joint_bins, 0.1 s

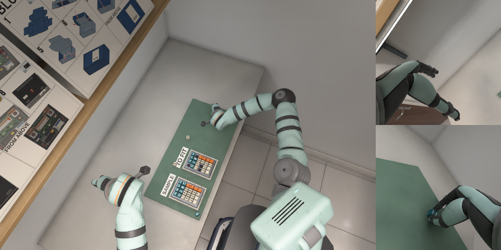R joints 56 89 -79 106 63 -88 145, 444 -530 874, 6 -15 -99, 39 -91 16, 5, tips 13 26 105, 13 51 106, 6 37 62. L joints 122 45 -69 71 120 -112 89, 567 71 1302, 0 0 -100, -100 0 0, 81, tips 13 10 103, 18 -89 104, 3 -90 105. Torso joints 259. Base. Camera 262 160 2113, 20 -41 -89, -92 -40 -3

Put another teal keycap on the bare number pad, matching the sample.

128 128 128 128 128 128 128 0 128 128 128 128 128 128 128 128 127 128 128 128 128 128 128 128 255 128 128 128 128 128 128 128 128 128 128 128 128 128
